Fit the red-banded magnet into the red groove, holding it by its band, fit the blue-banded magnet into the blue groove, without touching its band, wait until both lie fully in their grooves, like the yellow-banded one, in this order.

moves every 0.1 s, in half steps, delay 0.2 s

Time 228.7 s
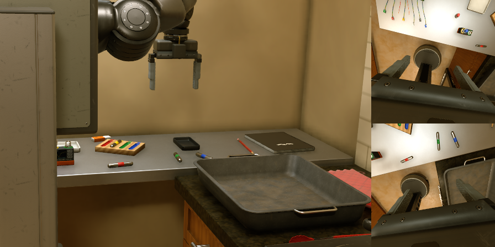C513 R496574662500600500596500529110e531476618 L386558634500600500596500529110e343462592

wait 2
R504496500501500502500
R513492502505498504500
R522488501509496506500e532502468
R529486498511496510500e540504459
R532484499515494512500e550508448
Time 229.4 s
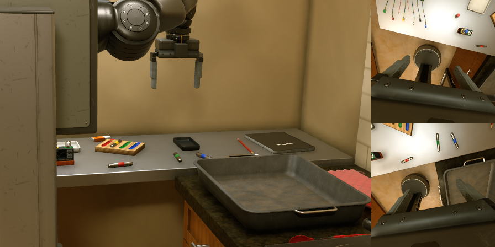C513 R498573662498600502595501530110e533477617 L386558635500600500596500529110e343462592

R534484498516492514500e557518441
R528486496517488516500e561528439
R521492496519486519500e562538438
R512496497522484520500e561548439
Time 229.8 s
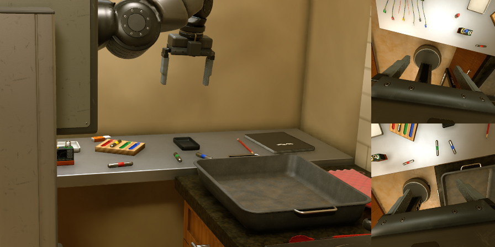C513 R504570662490599511594506535110e542478607 L386558634500600500596500529110e343462592

R503502498522482520500e556556446
R490502499522480520500
R479504501521480518500
R470504505521480518500
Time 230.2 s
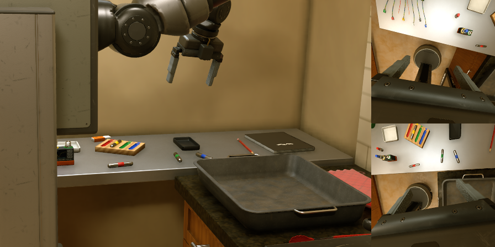C513 R506569661475594523588512547110e554487595 L386558634500600500596500529110e343462592

R465504505519480516500
R465502505517482513500e518556491
R468500506515486509500e512546497
R473498505511488507500e511536498
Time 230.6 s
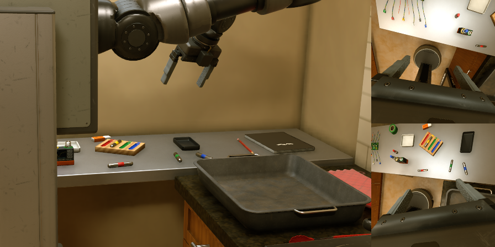C513 R500570662461587531579514560110e561500589 L386558634500600500596500529110e343462592

R482498504508492505500e506518499
R491500501e503510501
hold
hold
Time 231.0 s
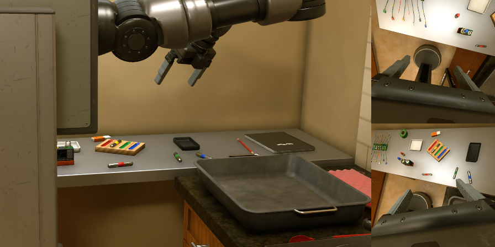C513 R496570663455582534574513566110e563507589 L386558634500600500596500529110e343462592

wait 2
R500502500
R500508500499498503500
R498518501499496503500e504522502
R497528499499494506500e503536505
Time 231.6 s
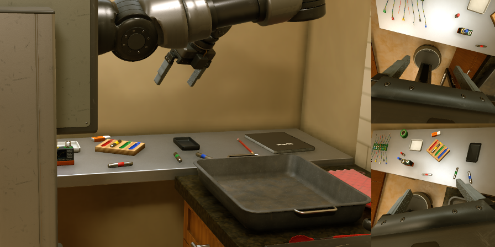C513 R496570663455582534574513566110e563507589 L386558634500600500596500529110e343462592

R493538500499492506500e502546511
R489548502497490507500e502552515
R480556503497486507500e498556523
R471562502498482508500e495560529
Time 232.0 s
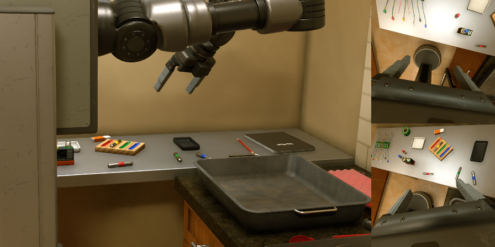C513 R495576663450581531570516570110e564513589 L386557634500600500596500529110e343462592

R460570499498478508500
R448570499500474507500e483566544 Le500500500
R439574496500470504500e475564555
R428572498502464503500e465560562
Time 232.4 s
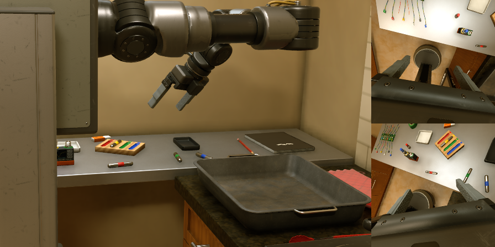C513 R489589664442578523559521578110e563525594 L386558634500600500596500529110e343462592

R424572495503460501500e458552569
R421568495503458498500e451540573
R422560496506456494500e444526577
R427554496509454492500e439512580
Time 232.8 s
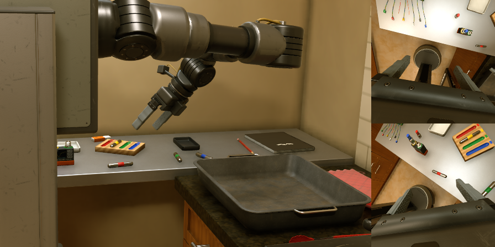C513 R475603663437577509538521590110e557537606 L386558634500600500596500529110e343462592

R437548497511452488500e435502578
R449542501512452485500e433490574
R461536505514454484500e432476573
R477528512514456482500e436468561
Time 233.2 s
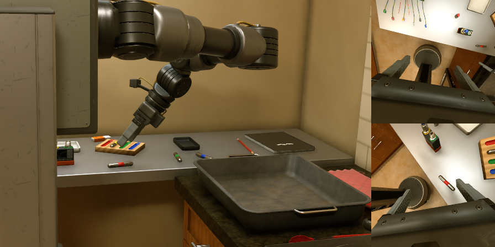C513 R462613663441581494509514599110e546540622 L386558634500600500596500529110e343462592

R489520516514460482500e439464557
R498514520513464480500e441456549
R505508523513468480500e445454541
R510502524514472482500e456456535
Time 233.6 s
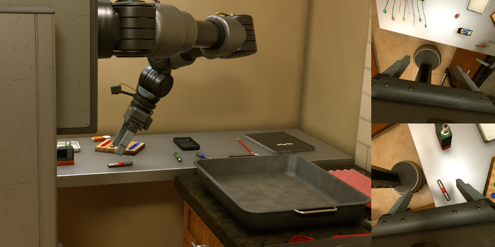C513 R457619665454588486481505598110e533535634 L386558634500600500596500529110e343462592

R514500522511476484500e464468525
R515496521509482488500e474470519
R512496516505486490500e476476515
R507496512505492492500
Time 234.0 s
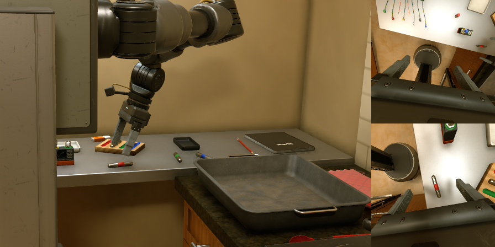C513 R460619670467594486463501593110e524527641 L386558634500600500596500529110e343462592

hold
hold
hold
hold
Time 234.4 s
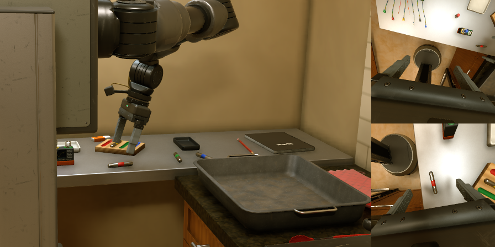C513 R461619672472595487459500591110e521523643 L386558634500600500596500529110e343462592

R498510497500500500460
R495524496500498500460
R494534494500498500460
R492538495500500500460
R492538495500500500460
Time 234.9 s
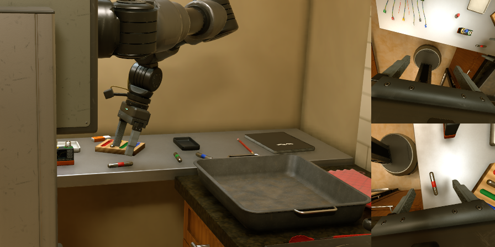C513 R460622671472595487458500591086e520524644 L386558634500600500596500529110e343462592

R492536495500500500466
R492528495
R494520494
hold
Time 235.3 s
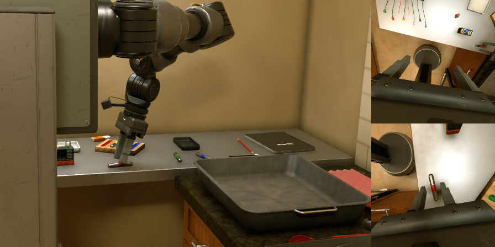C513 R459629671472595487458501591030e518529645 L386558634500600500596500529110e343462592

hold
hold
R500500500501500502470
hold
hold
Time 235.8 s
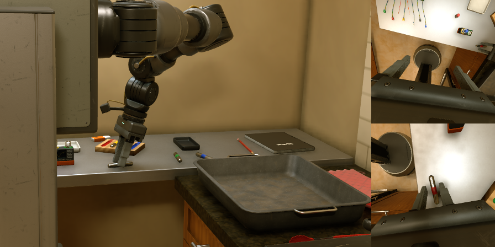C513 R458631670472595487458501591030e517531645 L386558634500600500596500529110e343462592

hold
hold
hold
R500496500
